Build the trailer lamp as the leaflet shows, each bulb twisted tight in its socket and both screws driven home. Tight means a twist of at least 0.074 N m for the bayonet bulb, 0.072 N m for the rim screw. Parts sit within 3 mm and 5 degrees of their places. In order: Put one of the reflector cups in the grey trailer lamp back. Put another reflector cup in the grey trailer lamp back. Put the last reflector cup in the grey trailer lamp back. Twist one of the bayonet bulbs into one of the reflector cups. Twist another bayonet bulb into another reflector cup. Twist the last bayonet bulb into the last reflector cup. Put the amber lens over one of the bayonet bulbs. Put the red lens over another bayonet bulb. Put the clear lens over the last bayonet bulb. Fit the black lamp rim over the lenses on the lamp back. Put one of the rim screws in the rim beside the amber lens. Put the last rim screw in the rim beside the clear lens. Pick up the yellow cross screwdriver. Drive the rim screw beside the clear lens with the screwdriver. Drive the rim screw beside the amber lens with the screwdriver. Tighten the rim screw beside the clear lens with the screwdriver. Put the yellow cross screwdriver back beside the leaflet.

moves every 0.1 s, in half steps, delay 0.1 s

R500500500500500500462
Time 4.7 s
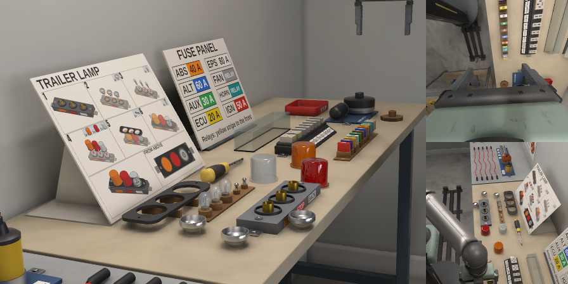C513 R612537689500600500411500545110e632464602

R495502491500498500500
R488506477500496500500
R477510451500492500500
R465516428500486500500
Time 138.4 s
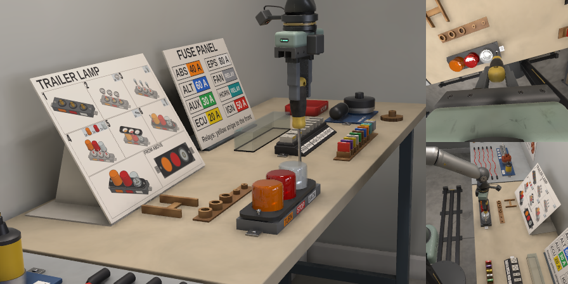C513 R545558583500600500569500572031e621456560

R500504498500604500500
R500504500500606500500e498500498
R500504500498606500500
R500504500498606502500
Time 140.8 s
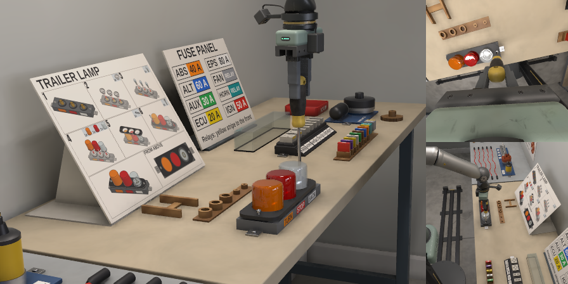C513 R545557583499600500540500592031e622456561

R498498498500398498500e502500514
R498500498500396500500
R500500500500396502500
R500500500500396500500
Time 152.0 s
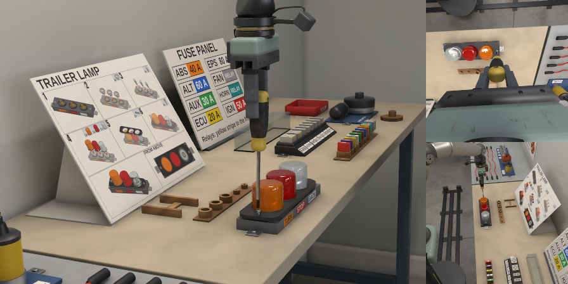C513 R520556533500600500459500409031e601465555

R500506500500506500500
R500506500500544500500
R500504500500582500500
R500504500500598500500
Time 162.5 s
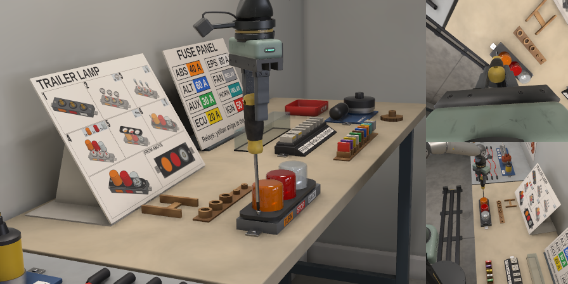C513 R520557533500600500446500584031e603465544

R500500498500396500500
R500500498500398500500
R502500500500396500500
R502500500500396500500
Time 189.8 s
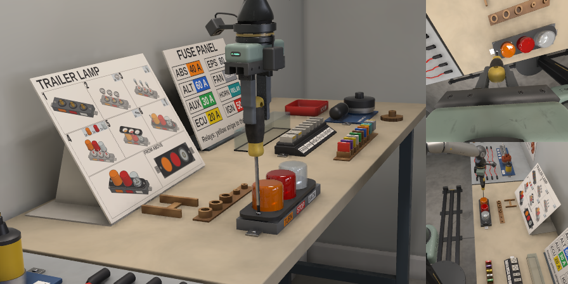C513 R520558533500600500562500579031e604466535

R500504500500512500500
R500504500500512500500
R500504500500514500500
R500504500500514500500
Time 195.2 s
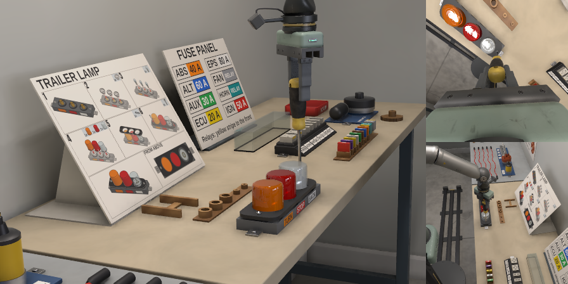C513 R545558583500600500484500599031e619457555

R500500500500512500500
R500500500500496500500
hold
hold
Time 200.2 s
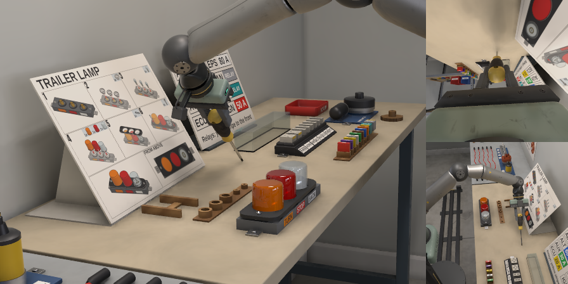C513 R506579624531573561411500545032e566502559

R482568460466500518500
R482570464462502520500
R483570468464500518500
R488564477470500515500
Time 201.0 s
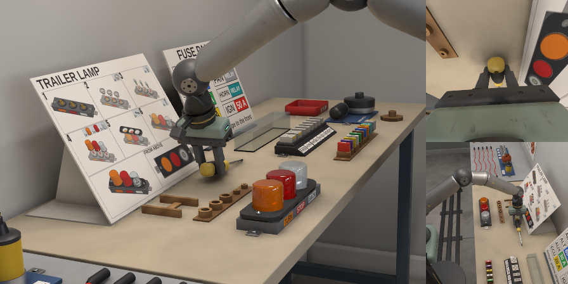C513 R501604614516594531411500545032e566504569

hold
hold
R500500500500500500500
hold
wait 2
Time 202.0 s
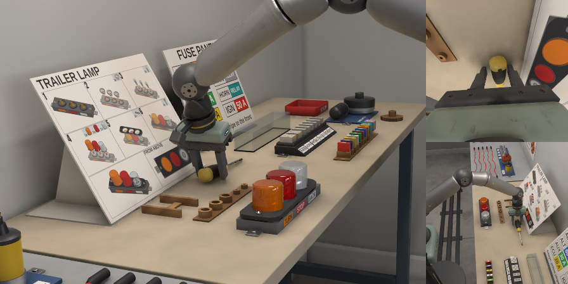C513 R501604613516594532411500545046e566505569

R500496500
R498488496498500500500
R497472490496500502500
R496448481496500504500
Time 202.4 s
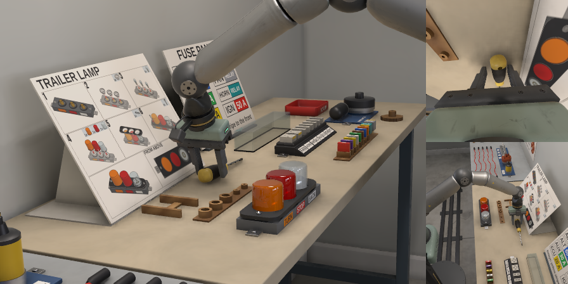C513 R501601612515594530411500545046e567503569

R499430476491500505500
R505424472485500506500
R513428475481500508500
R512438479481500508500
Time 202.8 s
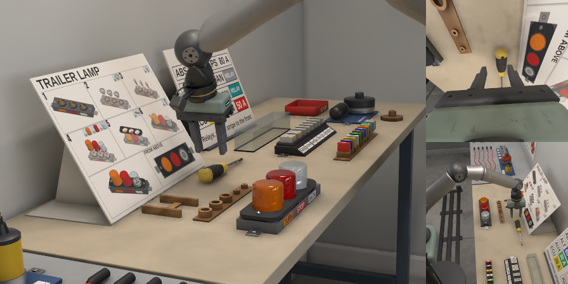C513 R502585607510597521411500545046e574491570

R508452483485502506500
R505470488491502505500
R505484492494500503500
hold
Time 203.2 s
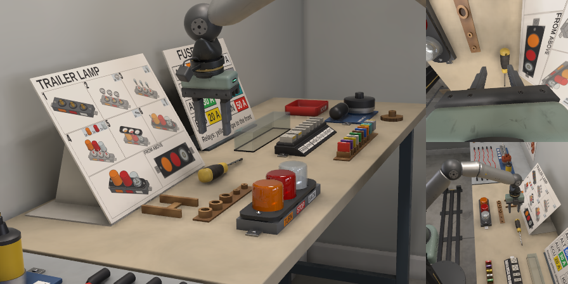C513 R503578604506599513411500545046e579485571

hold
hold
hold
hold
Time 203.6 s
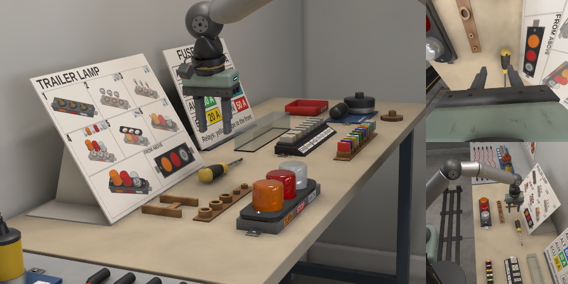C513 R503577604506599512411500545046e579485572

hold
hold
hold
hold
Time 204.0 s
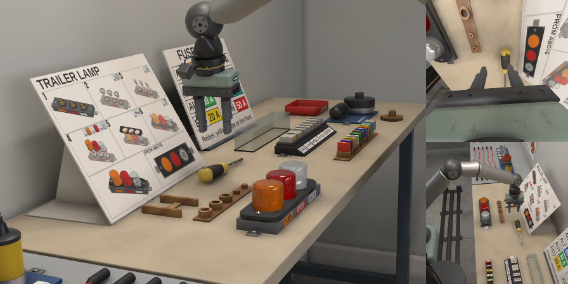C513 R503578604506599512411500545046e579485572

done
